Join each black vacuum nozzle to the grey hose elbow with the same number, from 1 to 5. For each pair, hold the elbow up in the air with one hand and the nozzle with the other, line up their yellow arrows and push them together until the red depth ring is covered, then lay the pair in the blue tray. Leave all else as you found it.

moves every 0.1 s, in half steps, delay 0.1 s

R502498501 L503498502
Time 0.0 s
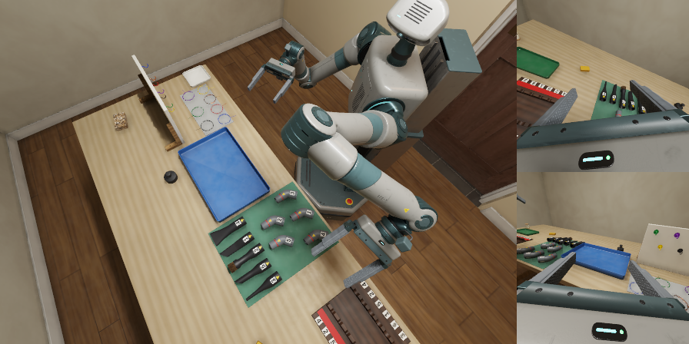C565 R503700439442519421420507560128e573758525 L548682260429556456431457558128e529614331

R502494501 L502494501
R502486501e500486500 L502484501e498488503
R503470502e502472501 L502470501e498474503
R503454502e502456501 L503452502e498456503
R503440502e497444500 L503440502e498446506
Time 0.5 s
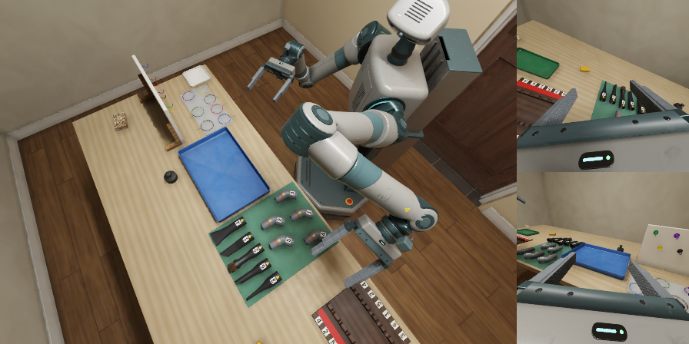C565 R503698439442519421420507560128e573757525 L548680260429556456431457558128e529612332

R503430502e490438500 L503430502e499440509
R502432501e493438500 L503432502e497440508
R502434501e493438500 L503432502e497442508
R502440501e500442500 L503440502e498444503
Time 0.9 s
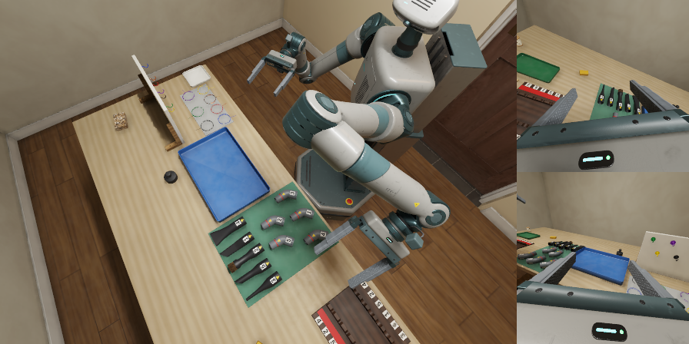C565 R503688439442519421420507560128e572747525 L548670260429556456431457558128e530603332

R503438502e500442500 L502438501e496444505
R503440502e502442501 L502440501e498444503
R503440502e502442501 L503440502e498444503
R502440501e500442500 L503438502e498444503
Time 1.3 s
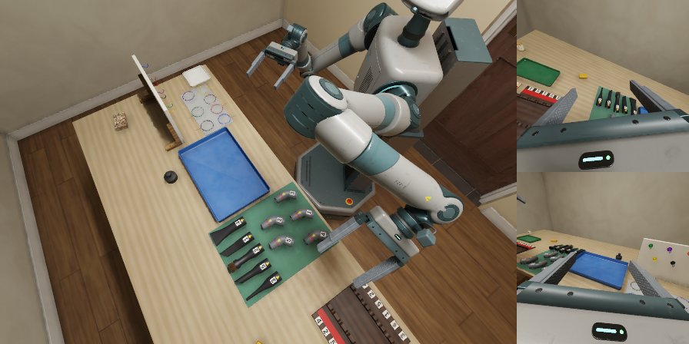C565 R503679439442519421420507560128e571738525 L548661260429556456431457558128e529594332

R502440501e500442500 L503440502e498444503
R502440501e500442500 L503438502e498444503
R503442502e503444500 L503440502e498444503
R503444502e506446499 L503444502e497446500
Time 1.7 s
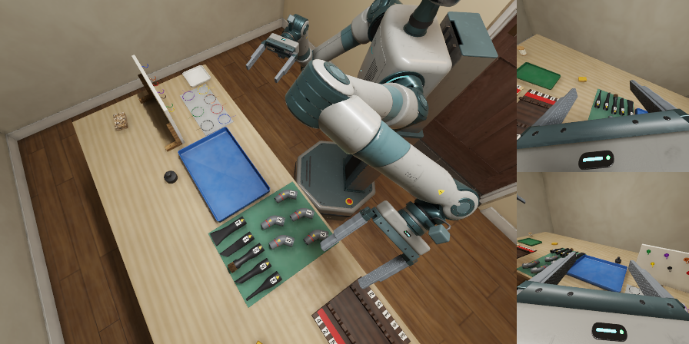C565 R503669439442519421420507560128e571728525 L548651260429556456431457558128e530584332

R503454502e514450501 L503454502e497448498
R503468502e512464501 L503468502e497464498
hold
L502490501
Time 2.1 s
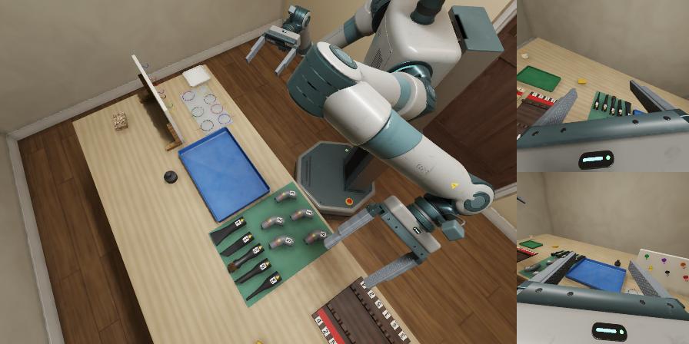C565 R503662439442519421420507560128e573720525 L548644261429556456430457558128e529576331

hold
R500496503
L503496502
hold
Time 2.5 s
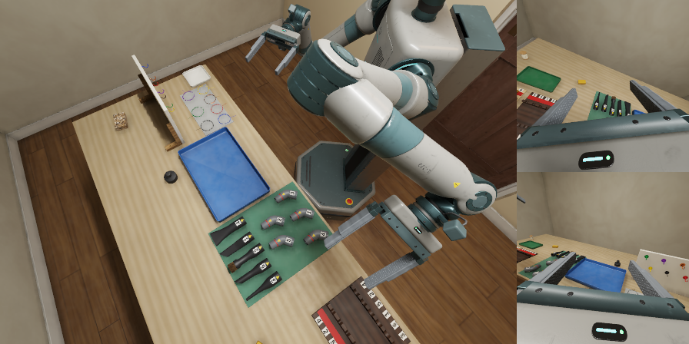C565 R503661439442519421420507560128e573720525 L548643260429556456430457558128e529575332

hold
hold
L498500506503502500500
L493502510506506499500
L487506515508510499500e501494506
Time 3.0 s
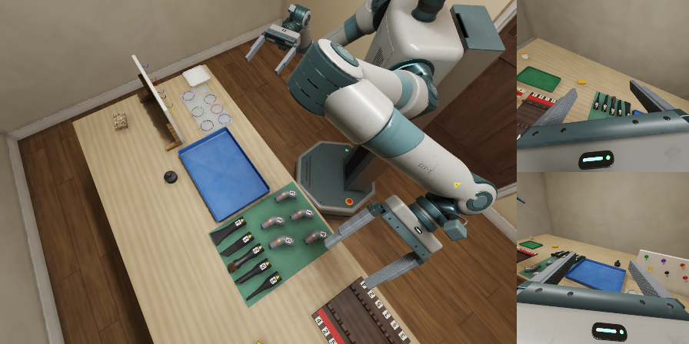C565 R503661439442519421420507560128e573720525 L548643261429556457431457558128e529575331

L483508520511514498500e504490505
L478512526515516496500e507486507
L474514533516520495500e506486509
L469516539520524492500e507484510
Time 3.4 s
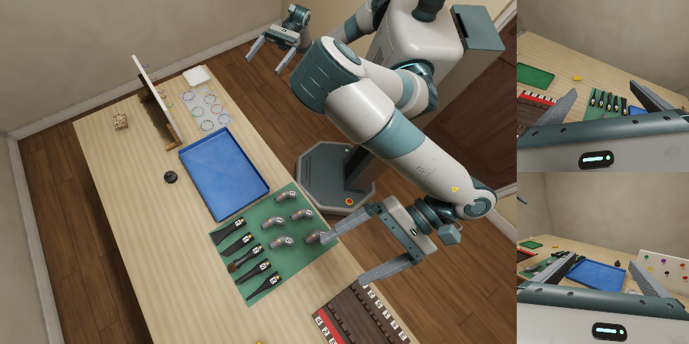C565 R503661439442519421420507560128e573720525 L545645263427559464434455560128e530574332

L469518547524528490500e509482511
L470520552527532487500e509482511
L475522558527534483500e508482516
L480524565528536478500e506480519
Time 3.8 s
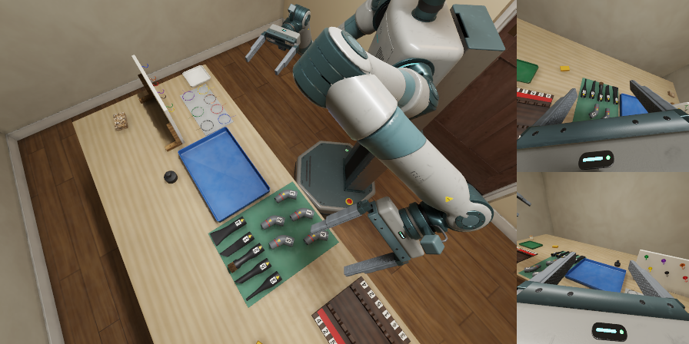C565 R503661439442519421420507560128e573720526 L540648269427566483440450563128e532571333

L487526572530536472500e504482525
L497528576529536467500e501484530
L509530576527536460500e497486535
L522528575524538453500e493488540
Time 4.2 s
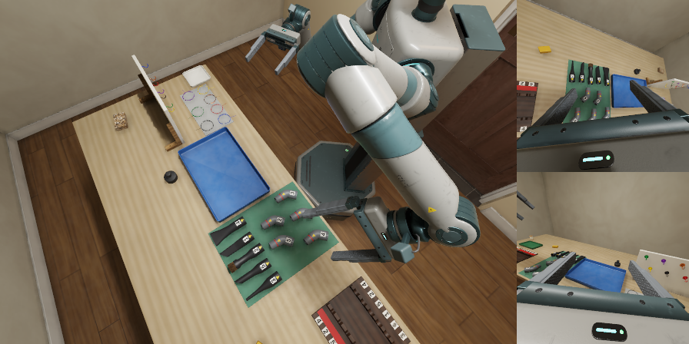C565 R503661439442519421420507560128e573720526 L537653280435576508446447566128e533568336

L536526570521538446500e491490543
L546522563516538440500e489492546
L555514550510540438500e488494548
L561504535505542435500e488494551
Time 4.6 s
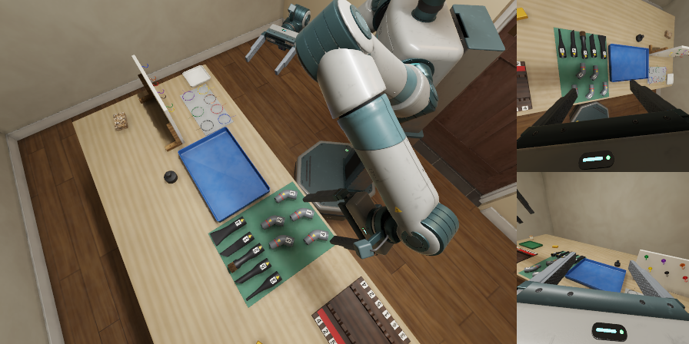C565 R503661439442519421420507560128e573720525 L541658291462588529446454570128e532566342

L566492518499544433500e490496552
L564480500492544433500e490496555
L561466480485546432500e489496556
L555452461476548434500e491496557
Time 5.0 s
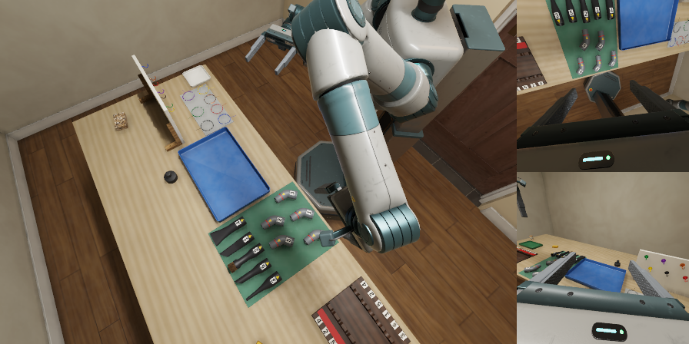C565 R503661439442519421420507560128e573720525 L550658295503594534450472582128e531564350

L544438443471550434500e491498557
L526424427466552438500e492498559
L505410415461554442500e492500559
L484398407455556446500e492500559
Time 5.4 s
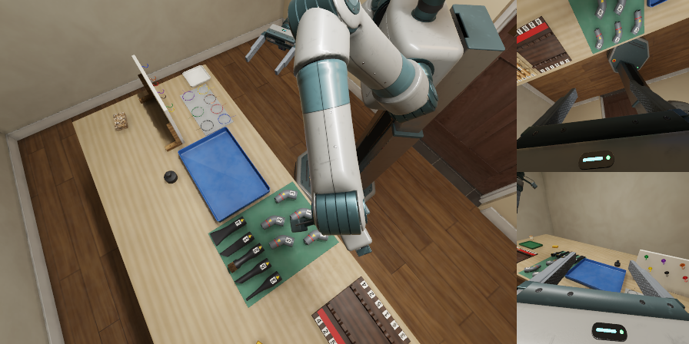C565 R503661439442519421420507560128e573720525 L558650288543589515469499595128e530563358

L460388402452558450500e494502560
L436378401448558455500e495502558
L412370407448560460500e496504556
L391364416445560463500e498504558
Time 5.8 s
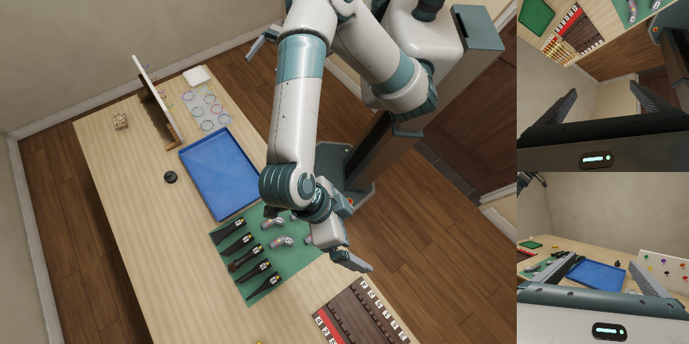C565 R503661439442519421420507560128e573720525 L553633272566572477503527596128e530563367

L371360429446560469500e499504556
L355358444446560473500e499504553
L342358462448560477500e499504553
L334362481451560479500e500506552
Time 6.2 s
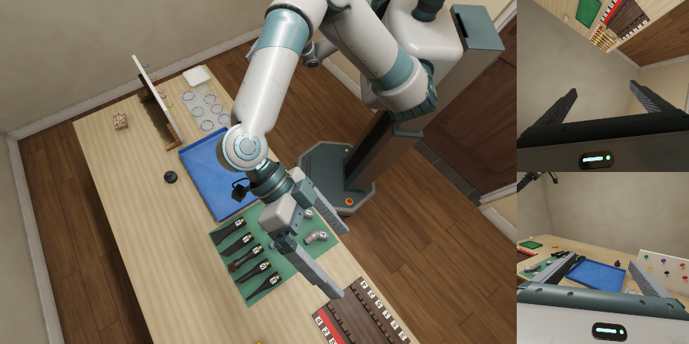C565 R503661439442519421420507560128e573719525 L533612260563547438539549578128e530563375

L331366498453558483500e501508550
L329372515455556484500e500508547
L333378530458554487500e501508543
L338386543461552489500e501506540
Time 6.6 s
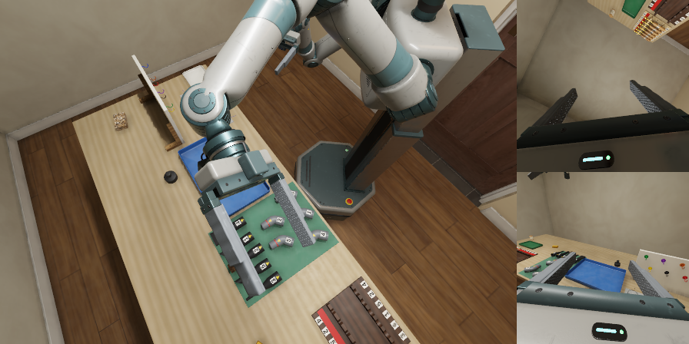C565 R503661439442519421420507560128e573720525 L506590258543521412565560546128e530563383

L346396552465548490500e502508538
L358406560469546492500e501508536
L371416562471542492500e501508530
R503498500 L384426564475538494500e500508527
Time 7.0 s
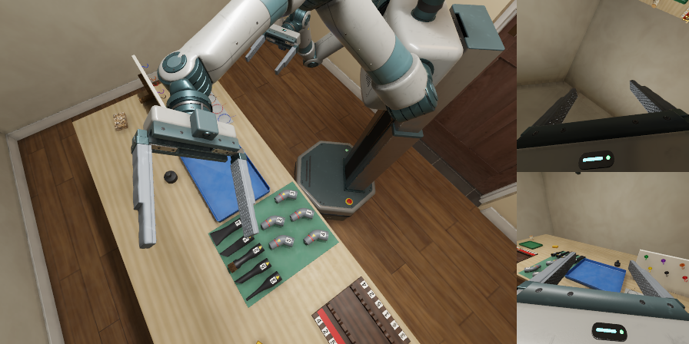C565 R503661439442519421420507560128e573719525 L481573265518501402577562515128e531563389

L398434562476534495500e500506524
L413444558481528496500e500506520
L428454552484524495500e498506516
L443464545487520498500e498506513
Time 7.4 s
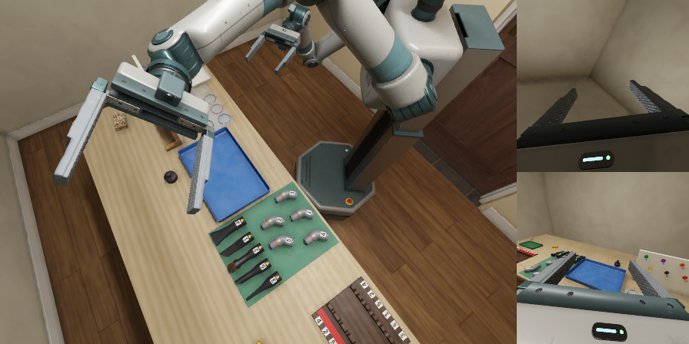C565 R503661439442519421420507560128e573719525 L463563275499488401580560492128e532564394

L457474536490516497500e499506509
L472482524
L488488513496506499500
hold
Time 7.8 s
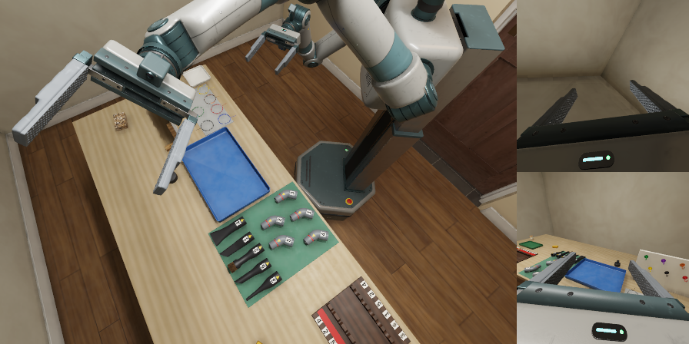C565 R503661439442519421420507560128e573720525 L455558281489482402579558480128e532564396

hold
hold
hold
hold
hold
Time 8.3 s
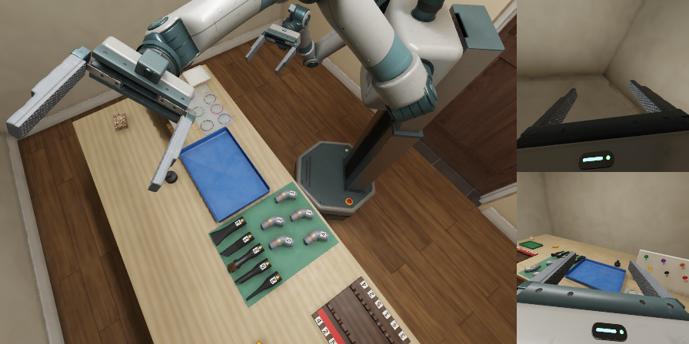C565 R503661439442519421420507560128e573720525 L454557282488481403579557479128e532564396

L506496499
hold
hold
L506498499
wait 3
Le487516508
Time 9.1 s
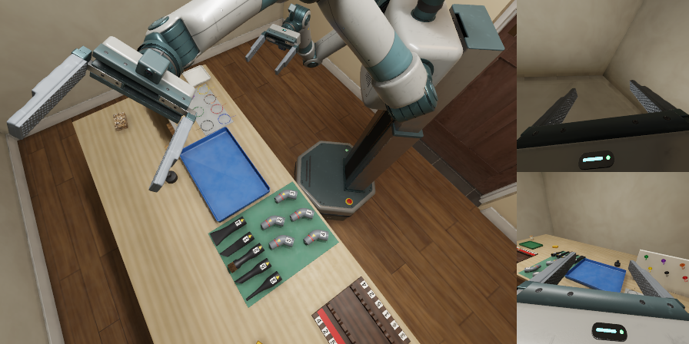C565 R503661439442519421420507560128e573720525 L454557282488481403579557479128e533564396

Le476536522
Le467554535
Le463566537
Le463568535
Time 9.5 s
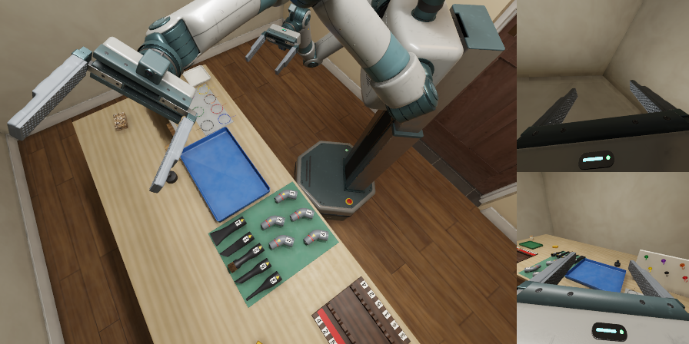C565 R503661439442519421420507560128e573719525 L454557282488481403579557479128e530568399

Le463570530
Le464568523
Le465566517
Le467564511
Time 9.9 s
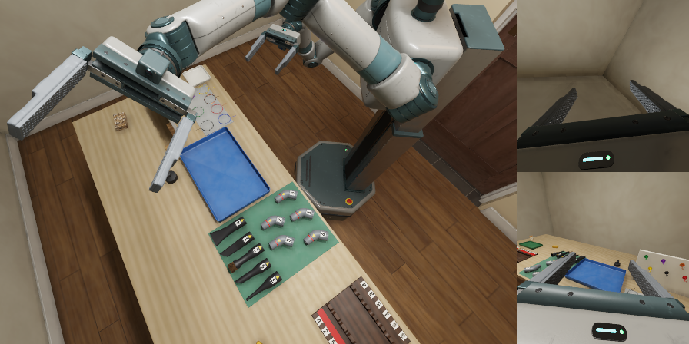C565 R503661439442519421420507560128e573719525 L454557282488481403579557479128e525578405

Le470562508
Le469562505
Le470562503
Le471560499
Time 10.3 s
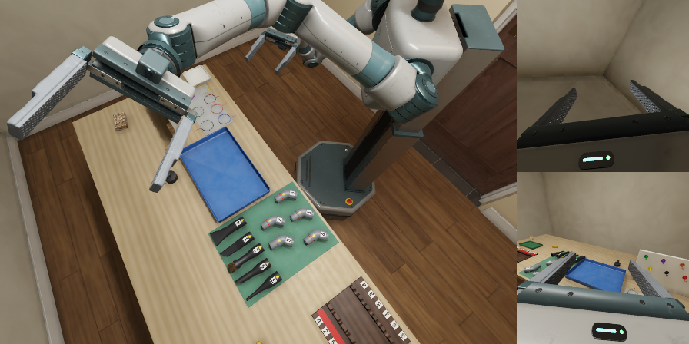C565 R503661439442519421420507560128e573720525 L454557282488481403579557479128e521587407

Le474558496
Le475556494
Le474554488
Le473556486
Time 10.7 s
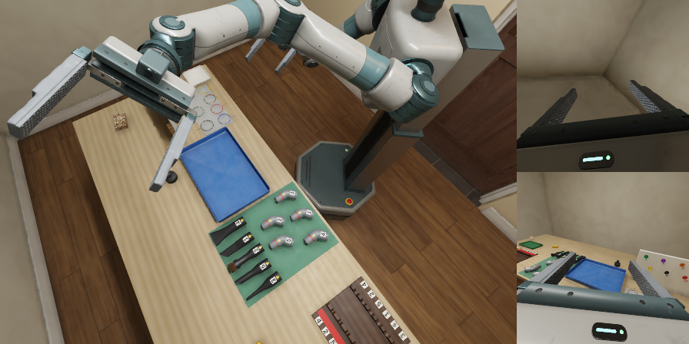C565 R503661439442519421420507560128e573719525 L454557282488481403579557479128e516598407

Le475556484
Le476558482
Le475558480
Le478558479
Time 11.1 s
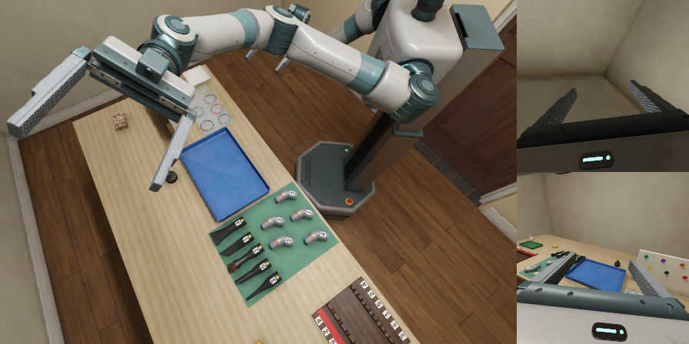C565 R503661439442519421420507560128e573719525 L454557282488481403579557479128e514604406

Le477558474
Le476558468
Le477562464
Le476562458
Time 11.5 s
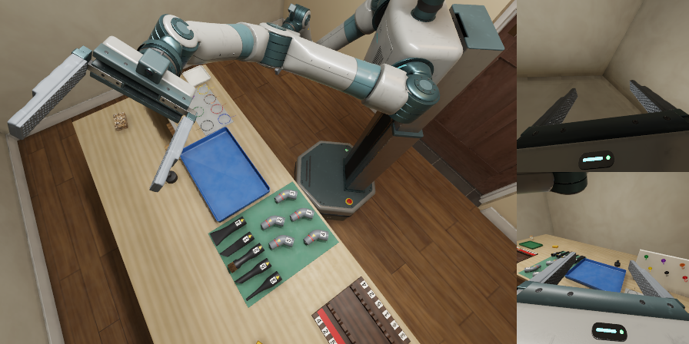C565 R503661439442519421420507560128e573720525 L454557282488481403579557479128e510613403

Le481558462
hold
hold
hold
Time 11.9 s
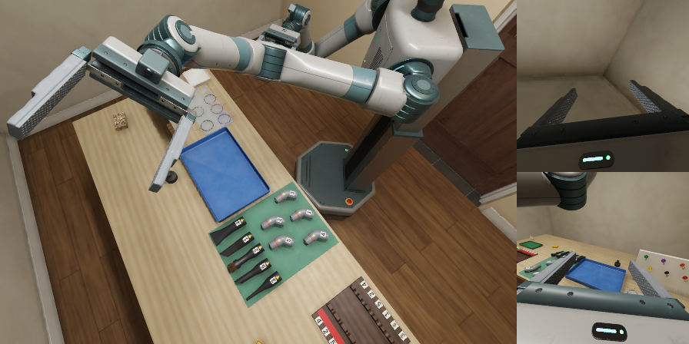C565 R503661439442519421420507560128e573719525 L454557282488481403579557479128e508621398

hold
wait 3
L504498498
L505498494498498499500
L508500486495498496500
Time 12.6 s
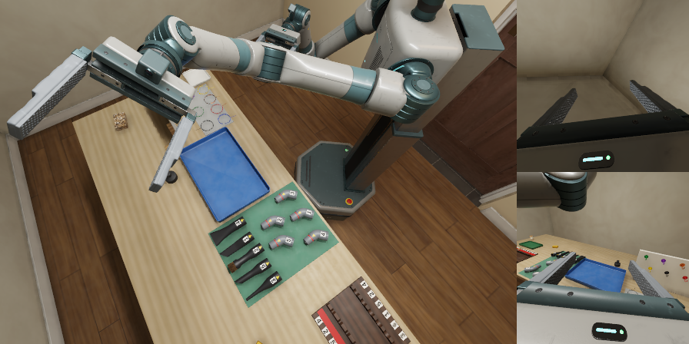C565 R503661439442519421420507560128e573719525 L454557282488481403579557479128e507622398

L510502480491496496500
L513504472487496493500
L516506465483494493500
L519506460478492489500
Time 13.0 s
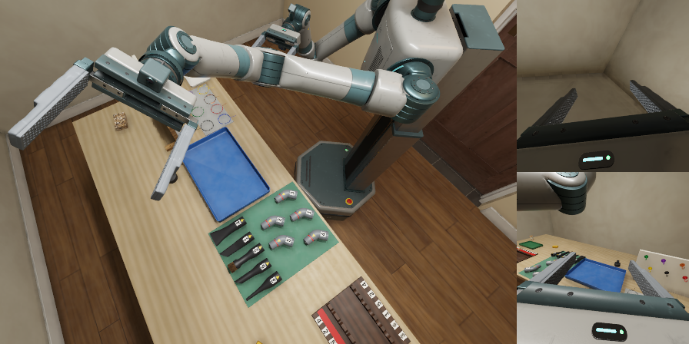C565 R503661439442519421420507560128e573719525 L455558279489476403581554478128e507624395

L522506456475490487500
L522504456473490483500
L523504455468490479500
L523502458465490477500
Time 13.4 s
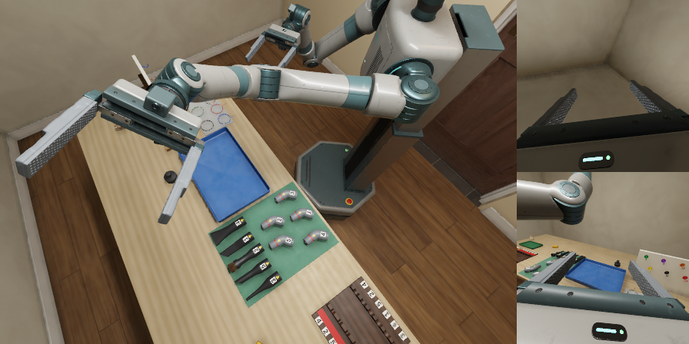C565 R503661439442519421420507560128e573719525 L458559272492464407586544475128e505633389

L523502462460490473500
L522500466457490471500
L520500475452490468500
L515500486450492464500
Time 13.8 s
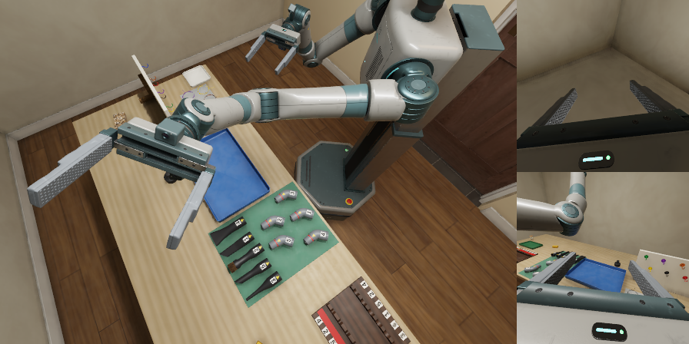C565 R503661439442519421420507560128e573719525 L461559265490446416593525473128e504646379

L507502497448492460500
L500506510446492456500
L491512523444492452500
L481520533443494446500
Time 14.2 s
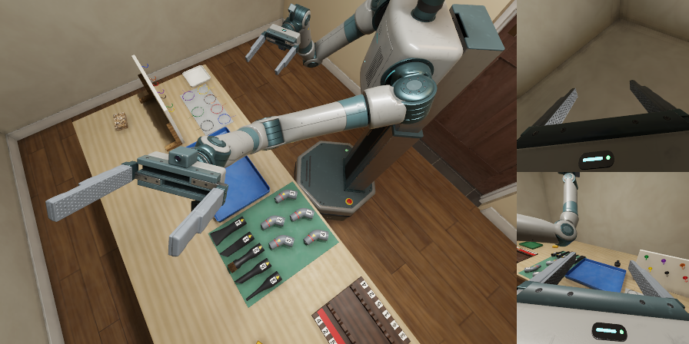C565 R503661439442519421420507560128e573719525 L462560265479428433596496474128e508664364

L472530546441496442500
L463544557440496439500
L456562567440498437500e592598376
L452580574440498432500e598588378
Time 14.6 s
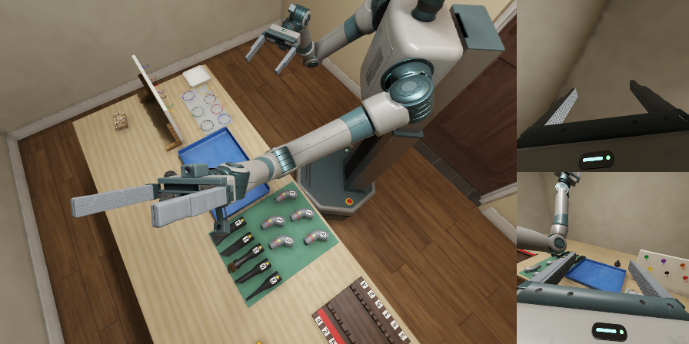C565 R503661439442519421420507560128e573719525 L457566271456421456590459484128e518681346

L448598579440498429500e605576379
L447618583440498427500e612566376
L449638581441500425500e618552378
L455658579441500421500e621538380
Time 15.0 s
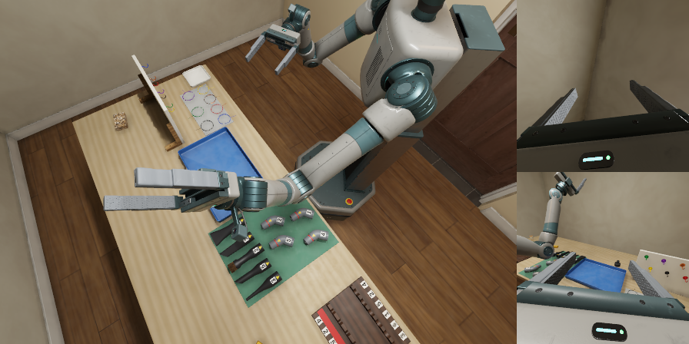C565 R503661439442519421420507560128e573720525 L448582283428434479567426504128e533695329

L464674573443498422500e622524383
L476686567444498420500e621512388
L491696557446498421500e617500392
L505702548446498421500
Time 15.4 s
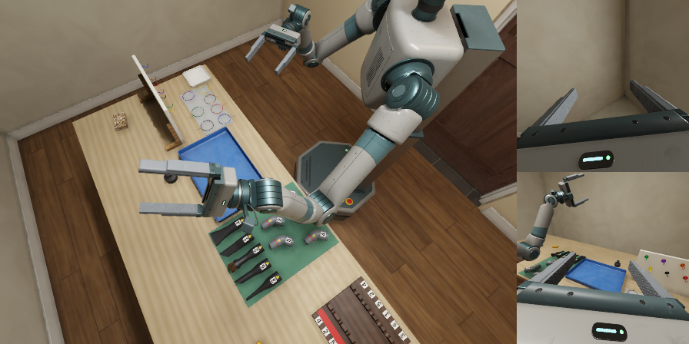C565 R503661439442519421420507560128e573719526 L442610294406466494530410531128e552700311

L521704540447498422500
L536702529448496425500
L550696519451496428500
L562688510453496432500
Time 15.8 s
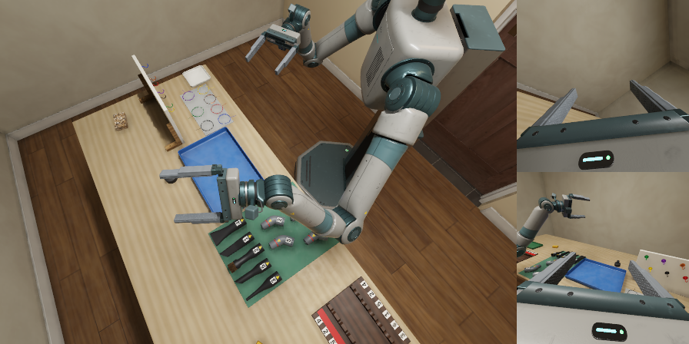C565 R503661439442519421420507560128e573719526 L445642300400506495492418556128e570698296

L573678501455496433500
L582664495457496437500
L589648490459496441500
L591632487461496445500
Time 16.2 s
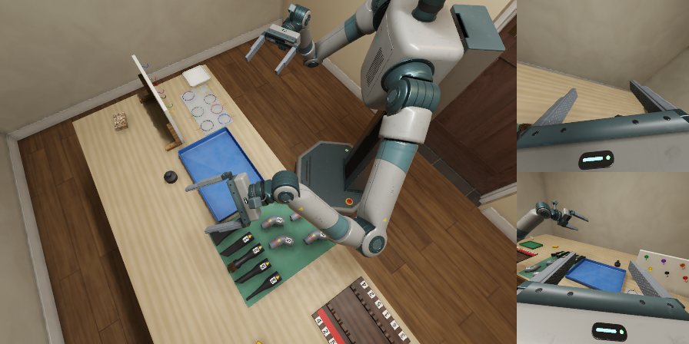C565 R503661439442519421420507560128e573719526 L456671300409539487465442573128e583691285

L592616482463496449500
L590600481467496454500
L587586479469496458500
L581572480471496462500e522450469
